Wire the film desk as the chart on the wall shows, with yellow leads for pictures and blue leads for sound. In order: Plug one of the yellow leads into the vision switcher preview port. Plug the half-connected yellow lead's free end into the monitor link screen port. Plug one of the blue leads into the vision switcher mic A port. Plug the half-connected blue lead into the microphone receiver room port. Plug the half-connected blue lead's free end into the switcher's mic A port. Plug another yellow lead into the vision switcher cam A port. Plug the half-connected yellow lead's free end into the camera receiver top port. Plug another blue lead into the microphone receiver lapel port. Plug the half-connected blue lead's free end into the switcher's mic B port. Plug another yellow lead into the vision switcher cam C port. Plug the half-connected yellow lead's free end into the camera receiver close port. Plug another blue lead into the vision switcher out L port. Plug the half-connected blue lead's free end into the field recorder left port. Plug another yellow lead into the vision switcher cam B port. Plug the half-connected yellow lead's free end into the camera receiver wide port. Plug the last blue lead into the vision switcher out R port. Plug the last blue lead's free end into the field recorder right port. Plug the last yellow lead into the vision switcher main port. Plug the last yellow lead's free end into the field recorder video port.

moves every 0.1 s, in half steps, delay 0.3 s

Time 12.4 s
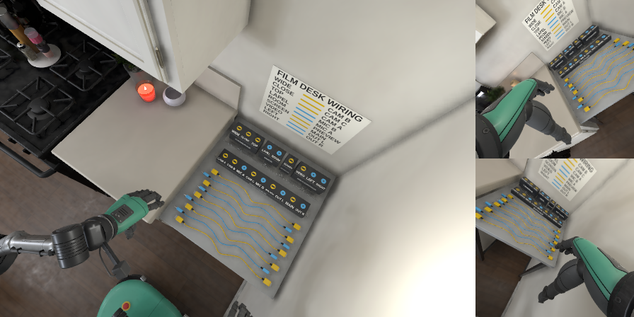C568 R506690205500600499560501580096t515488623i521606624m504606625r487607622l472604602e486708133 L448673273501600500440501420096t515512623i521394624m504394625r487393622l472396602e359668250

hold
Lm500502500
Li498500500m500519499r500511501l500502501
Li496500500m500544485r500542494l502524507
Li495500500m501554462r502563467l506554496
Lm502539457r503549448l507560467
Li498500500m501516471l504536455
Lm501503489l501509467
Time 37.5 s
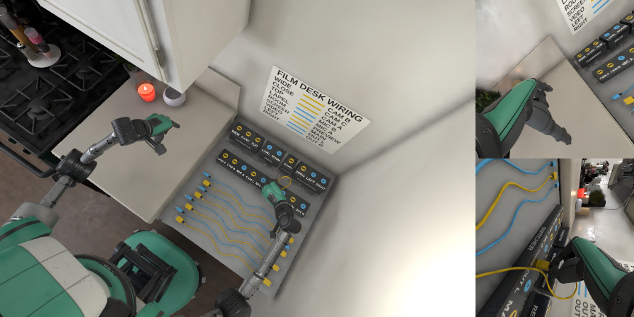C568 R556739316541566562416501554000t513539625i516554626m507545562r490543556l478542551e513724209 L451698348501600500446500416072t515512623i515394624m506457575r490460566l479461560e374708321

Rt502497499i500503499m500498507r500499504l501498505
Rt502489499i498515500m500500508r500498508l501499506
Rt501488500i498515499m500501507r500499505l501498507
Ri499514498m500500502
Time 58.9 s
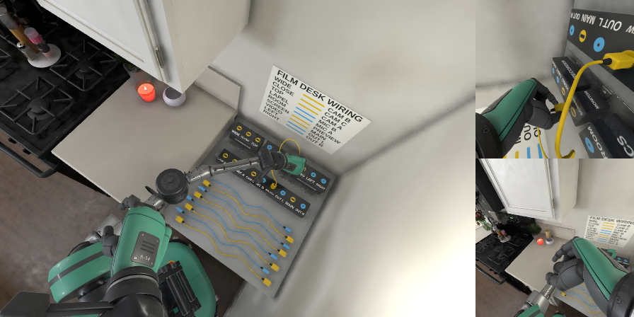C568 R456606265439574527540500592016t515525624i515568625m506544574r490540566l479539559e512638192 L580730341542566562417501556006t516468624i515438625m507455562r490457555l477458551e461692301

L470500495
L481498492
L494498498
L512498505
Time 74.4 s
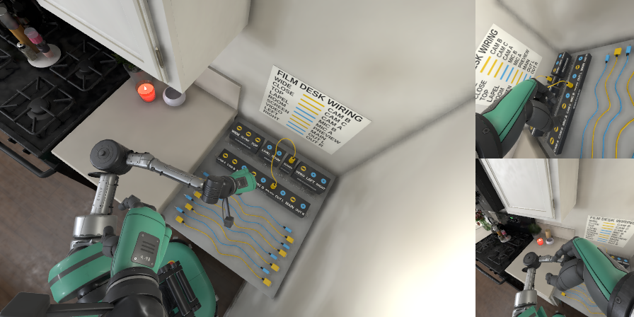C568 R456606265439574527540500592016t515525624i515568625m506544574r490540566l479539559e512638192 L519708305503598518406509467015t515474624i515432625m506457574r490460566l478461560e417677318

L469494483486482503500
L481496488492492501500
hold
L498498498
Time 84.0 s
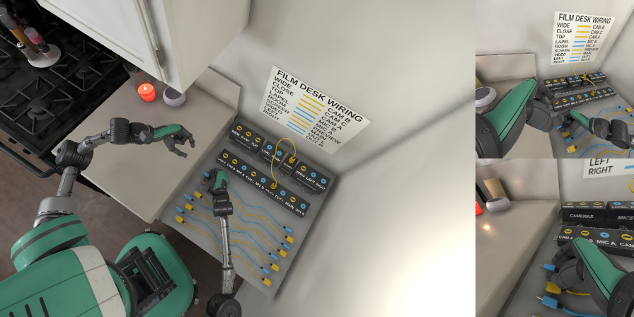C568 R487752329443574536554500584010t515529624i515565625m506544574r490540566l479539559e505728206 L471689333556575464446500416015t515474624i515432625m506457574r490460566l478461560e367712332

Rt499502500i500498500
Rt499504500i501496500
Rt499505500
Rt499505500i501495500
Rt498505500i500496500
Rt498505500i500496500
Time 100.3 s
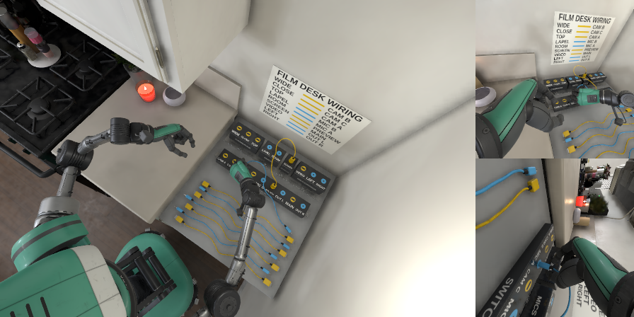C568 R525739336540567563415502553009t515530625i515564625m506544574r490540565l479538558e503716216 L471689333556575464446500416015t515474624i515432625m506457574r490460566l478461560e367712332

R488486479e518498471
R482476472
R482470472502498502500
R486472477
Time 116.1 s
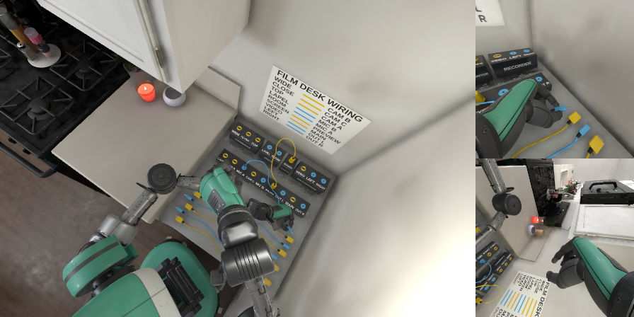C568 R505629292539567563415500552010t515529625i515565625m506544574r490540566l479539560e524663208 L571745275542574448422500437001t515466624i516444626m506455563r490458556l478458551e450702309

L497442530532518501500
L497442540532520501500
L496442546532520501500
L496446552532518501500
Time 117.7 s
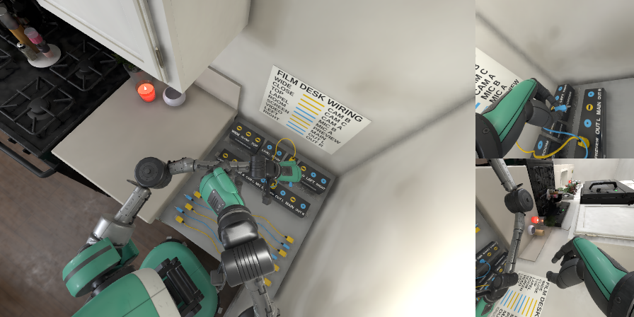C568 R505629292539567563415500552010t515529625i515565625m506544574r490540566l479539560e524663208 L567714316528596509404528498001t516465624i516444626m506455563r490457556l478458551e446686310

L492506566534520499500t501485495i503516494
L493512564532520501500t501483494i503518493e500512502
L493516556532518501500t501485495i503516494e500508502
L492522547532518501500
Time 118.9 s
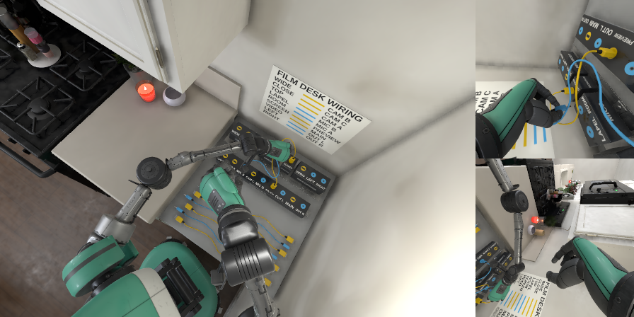C568 R505629292539567563415500552010t515529625i515565625m506544574r490540566l479539560e525663208 L563722350540572556414508551001t517465624i517444626m506455563r490457556l478458551e444695312

L500504500
hold
hold
hold
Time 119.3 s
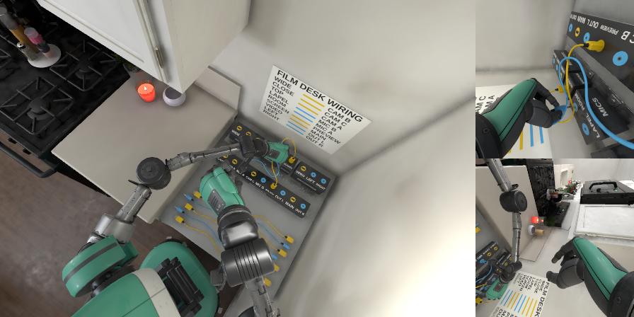C568 R505629292539567563415500552010t515529625i515565625m506544574r490540566l479539560e525663208 L563726351542570559416505554001t516465624i516444626m506455563r490457556l478458551e444698313

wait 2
L500508502506500501500
L502516502510500499500
L502516500508500499500
L500508500
L498504500
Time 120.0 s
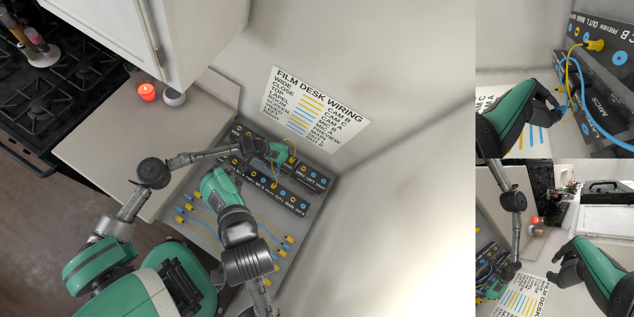C568 R505629292539567563415500552010t515529625i515565625m506544574r490540566l479539560e525663208 L563726351542569560416505554001t515465624i516444626m506455563r490457556l478458551e444698313

L498504500
L498506500
L500506500
L500506500
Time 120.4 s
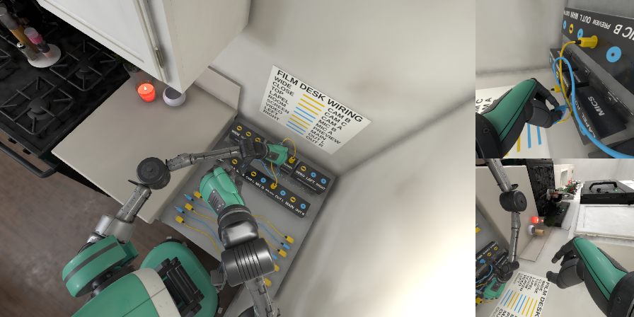C568 R505629292539567563415500552010t515529625i515565625m506544574r490540566l479539560e525663208 L563728351542566562416503554001t515465624i516444626m506455563r490457556l478458551e443699313

L498506500
L498504502
Lt502483494i504519492
Lt502480493i504522491
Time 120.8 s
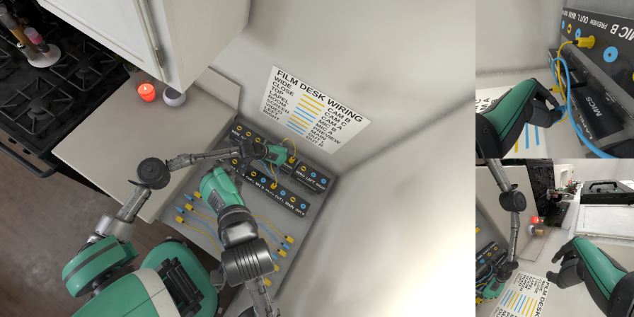C568 R505629292539567563415500552010t515529625i515565625m506544574r490540566l479539560e525663208 L563730351542566562416503554001t515465624i516444626m506455563r490457556l478458551e443699313

Lt502477491i503526488
Lt504474489i501528486
Lt505471487i504531484
Lt506468485i506534482
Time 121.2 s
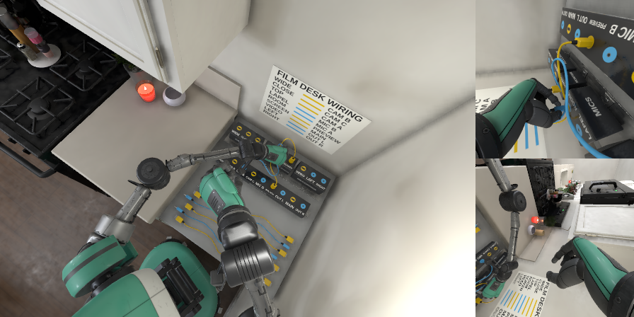C568 R505629292539567563415500552010t515529625i515565625m506544574r490540566l479539560e525663208 L563730351542566562416503554000t514465624i521444626m506455563r490457556l478458551e443700313

L500498500500500502500t506470486i506532483
L500498500497498508500t506468485i507534482
L502498502493496513500
Lt505475490i505528487m500500499
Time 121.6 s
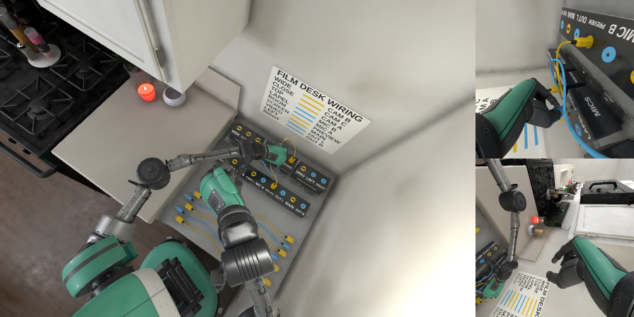C568 R505629292539567563415500552010t515529625i515565625m506544574r490540566l479539560e525663208 L563730351542566562416503554000t513464624i516444626m506455563r490457556l478458551e443700313

Lt504483494i504520492
hold
Lt503484495i503519493
hold
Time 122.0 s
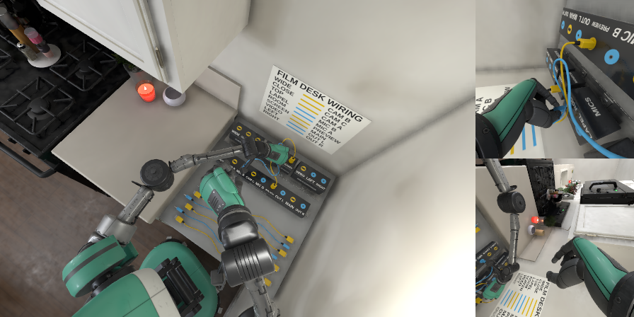C568 R505629292539567563415500552010t515529625i515565625m506544574r490540566l479539560e525663208 L563730351537571560415500552000t513464624i516444626m506455563r490457556l478458551e447698311

L500500500
Lt503480493i504522491
Lt504476491i505525489m500500501
Lt503481494i503520492
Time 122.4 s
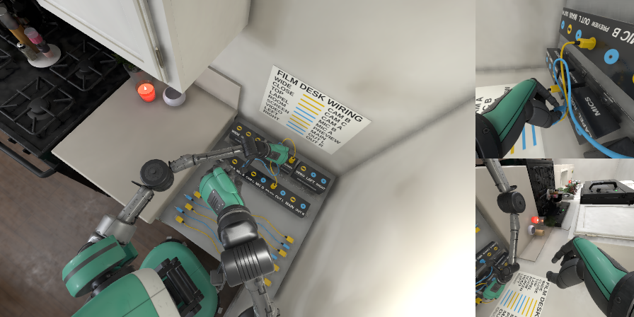C568 R505629292539567563415500552010t515529625i515565625m506544574r490540566l479539560e525663208 L563730351537571560415500552001t513466625i516444626m506455562r490457556l478458551e446698311

Lt504478492i504523490
Lt504476490i500527487
L498498504t506474489i496527486
L498492504t508471487i503533483
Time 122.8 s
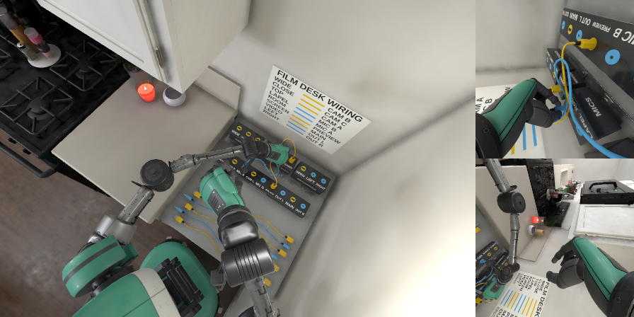C568 R505629292539567563415500552010t515529625i515565625m506544574r490540566l479539560e525663208 L563730351537571560415500552000t513464624i526445627m506455563r490457556l478458551e446698311

L500488500t509472489i505531485
L500484498t509480493i503522490m500500499
L500488498t512485496i502516493
hold
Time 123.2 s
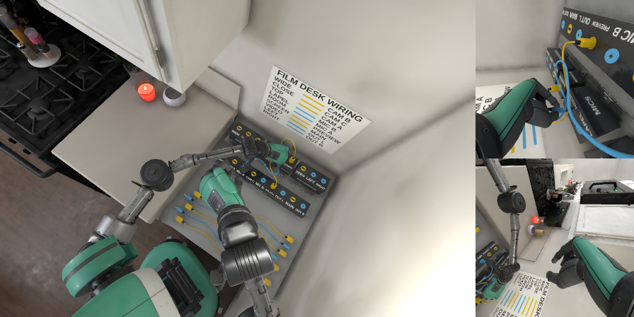C568 R505629292539567563415500552010t515529625i515565625m506544574r490540566l479539560e525663208 L563730351537571560415500552000t506463623i517446626m506455563r490457556l478458551e446698311

hold
hold
hold
hold
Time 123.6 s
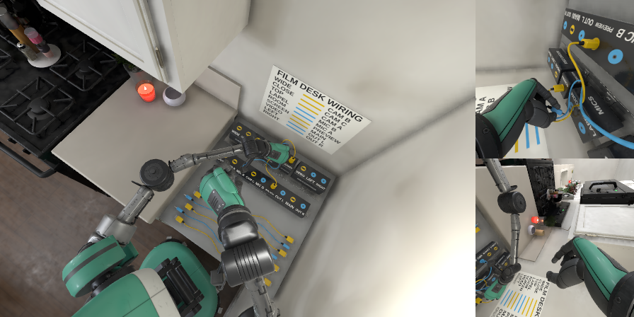C568 R505629292539567563415500552010t515529625i515565625m506544574r490540566l479539560e525663208 L563728351537571560415500552000t502463623i517449625m507455562r490457556l478458551e447697311

hold
L500498498
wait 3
Lt514487498i502512496m500500501
Lt514489498i501510496
Lt513490499i500509497
Lt507494499i500505498
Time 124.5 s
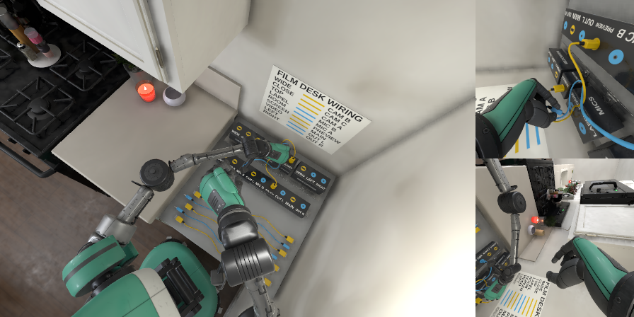C568 R505629292539567563415500552010t515529625i515565625m506544574r490540566l479539560e525663208 L563728351537571560415500552000t502463623i517449625m507455562r490457556l478458551e447697311

Lt507493498i501506497
Lt507491498i501506498
Lt507488497i501508497
Lt507487496i501510496
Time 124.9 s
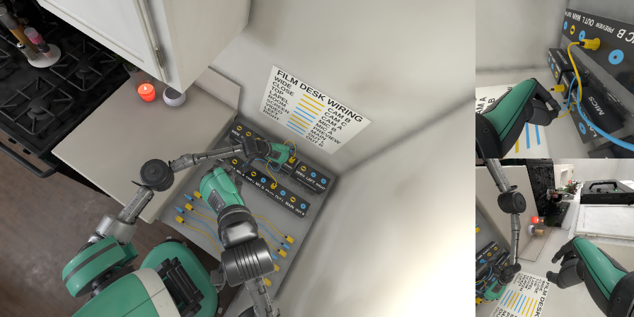C568 R505629292539567563415500552010t515529625i515565625m506544574r490540566l479539560e525663208 L563728351537571560415500552000t509459623i518454624m506455563r490457556l478458551e447697311

Lt507497500i499500500
Lt507501501i500495502m500501504r500502503l501501503
Lt506501501i500495502m500502506r500502506l501502505
Lm500501507r500502507l501502505
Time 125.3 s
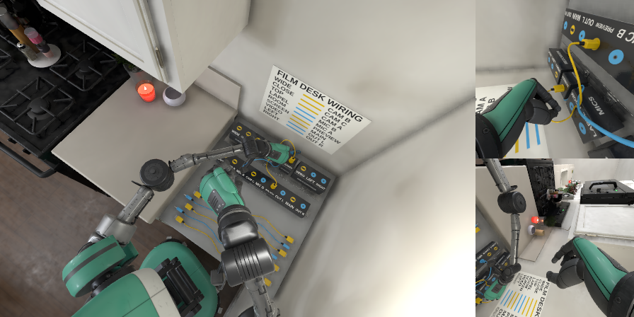C568 R505629292539567563415500552010t515529625i515565625m506544574r490540566l479539560e525663208 L563728351537571560415500552000t508457623i518455623m506455563r490457556l478458551e447697311

Lt505499500i501500500l500501504
L498496498t505497499i501501499l500500501
L493474489t505499499i501499500m500500501l500500501
L484446479t504502500i500496501m500500502r500500502l501500501
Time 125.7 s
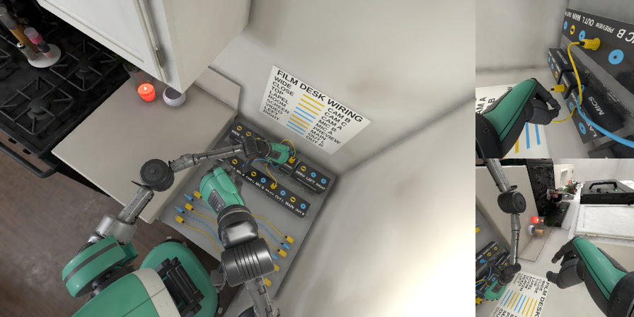C568 R505629292539567563415500552010t515529625i515565625m506544574r490540566l479539560e525663208 L563728351537571560415500552000t509458623i518451625m506456569r490459561l479460556e447697311

L469434459t504510501i499489502m500500503l501500502
L455440442t503506501r500500502
L451458436t501508501i498490500l500500501e442466519
L457474442t501510501i498489500
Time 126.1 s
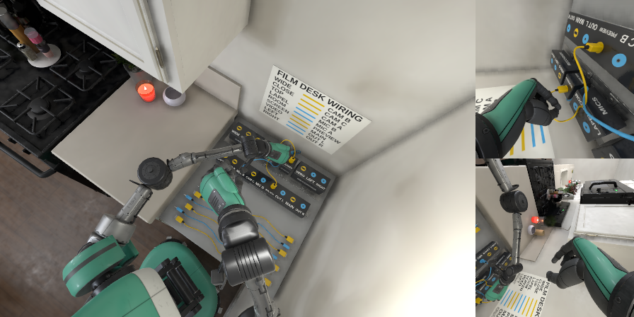C568 R505629292539567563415500552010t515529625i515565625m506544574r490540566l479539560e525663208 L562722349537571560415500552000t510458623i519451625m506456572r490459564l478461558e444695312

L471488461t501511500i498490499
Lt501508500
Li499497500
Lt501501500i499499500
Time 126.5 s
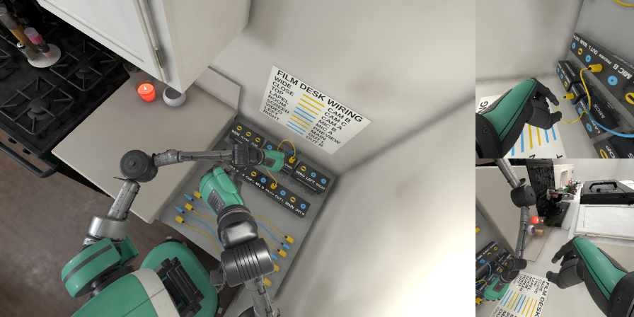C568 R505629292539567563415500552010t515529625i515565625m506544574r490540566l479539560e525663208 L552713337537570561415500552007t513469624i517437626m506456574r490459566l478461559e432688316

Lt501501500i499498500
L496498500496496498500t501502500i500498500
L494498499494490496500i500498500
L492498501491482493500
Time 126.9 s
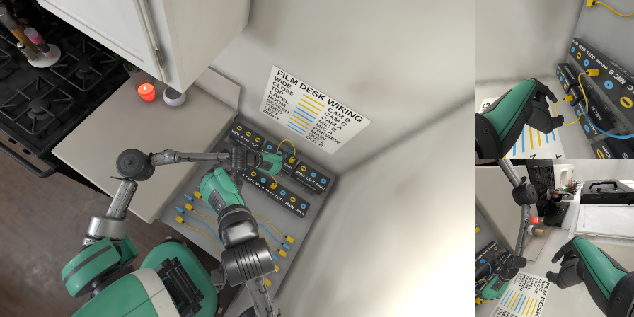C568 R505629292539567563415500552010t515529625i515565625m506544574r490540566l479539560e525663208 L551713335537571560415500552018t514476624i516430626m506456574r490459566l478461559e431688316

L490498501487474489500
L488498501487474489500
L490500501489478491500
L492500501491482493500
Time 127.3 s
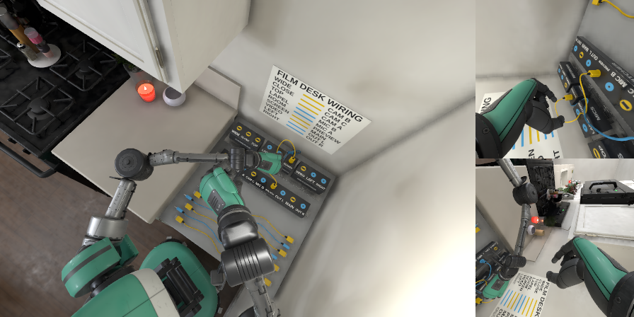C568 R505629292539567563415500552010t515529625i515565625m506544574r490540566l479539560e525663208 L550712335535572560411504546021t515478624i515428625m507456574r490459566l478461559e430688317

L494500501493482493500
L494498501493482493500
L494498501491482493500
L494500501491482493500
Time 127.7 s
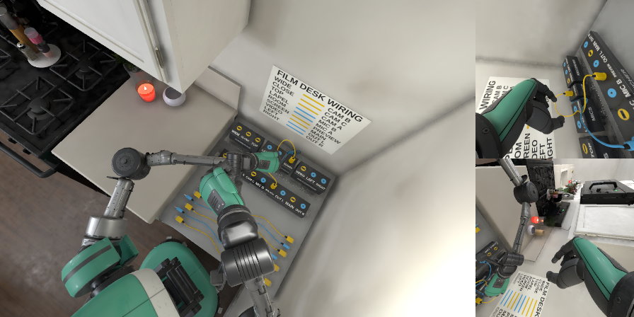C568 R505629292539567563415500552010t515529625i515565625m506544574r490540566l479539560e525663208 L548713335530575559406514530021t515478624i515428625m507456574r490459566l478461559e427688317

L494500501491480493500
L494500501491480493500e498496500
L494500501491482491500
L494500501491482491500
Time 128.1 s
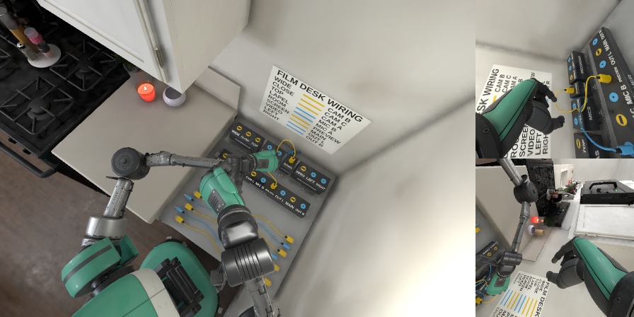C568 R505629292539567563415500552010t515529625i515565625m506544574r490540566l479539560e525663208 L546712336526577558404520518021t515478624i515428625m507456574r490459566l478461559e427689318

L496498502491480493500
L496498502491480493500
L496500502491480493500
L494502501491482493500
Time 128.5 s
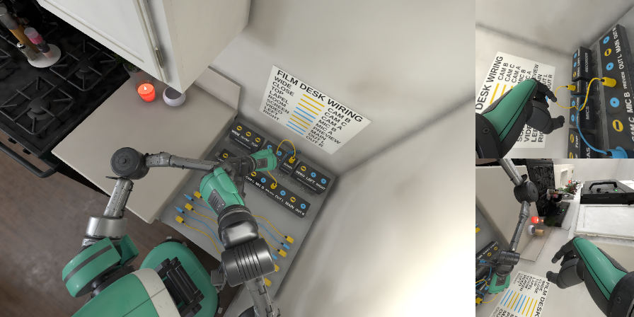C568 R505629292539567563415500552010t515529625i515565625m506544574r490540566l479539560e525663208 L545713336523580555404527501021t515478624i515428625m507456574r490459566l478461559e426689318

L494502501491482491500
L494500503491482491500
L496500502491480493500
L496500502491482493500
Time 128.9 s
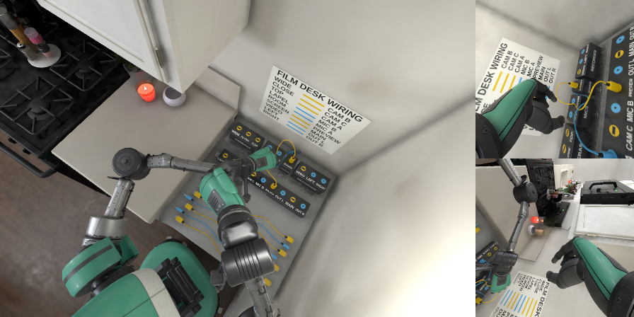C568 R505629292539567563415500552010t515529625i515565625m506544574r490540566l479539560e525663208 L544713336520583552406531485021t515478624i515428625m507456574r490459566l478461559e427690318

L496500502491482493500
L496500502491482493500
L496500502491482493500e510494497
L496502502493482493500
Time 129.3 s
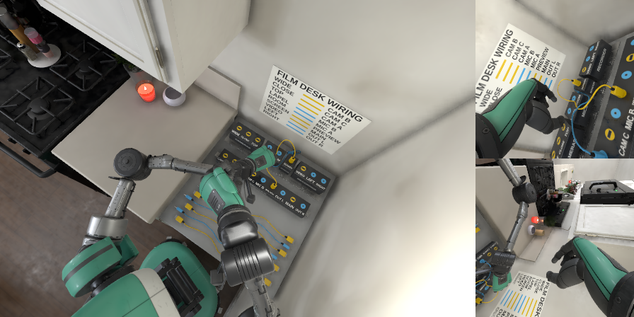C568 R505629292539567563415500552010t515529625i515565625m506544574r490540566l479539560e525663208 L543714337518586549411535470021t515478624i515428625m507456574r490459566l478461559e428690318

L496502502493482493500
L496502504489478491500
L494502505485472489500
L494504505485470489500
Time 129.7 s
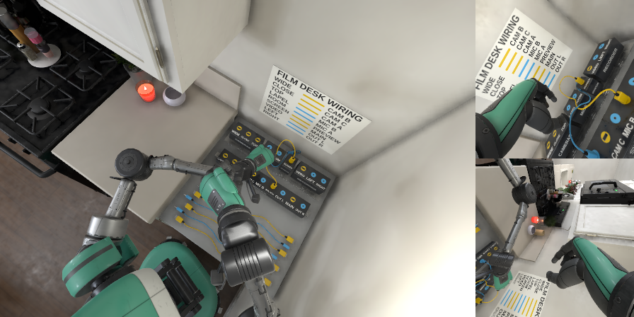C568 R505629292539567563415500552010t515529625i515565625m506544574r490540566l479539560e525663208 L542714337516588545417537458021t515478624i515428625m507456574r490459566l478461559e429690317

L494506503487470489500
L494506503487472489500
L494506503487476491500
L494506505489480491500
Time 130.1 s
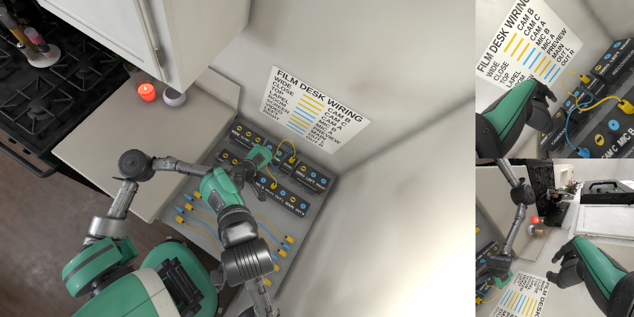C568 R505629292539567563415500552010t515529625i515565625m506544574r490540566l479539560e525663208 L541715338515591539431538438021t515478624i515428625m507456574r490459566l478461559e432691317

L494506505491482493500e504498498
L494508503493484493500
L496508502494488496500
L498516504496492498500
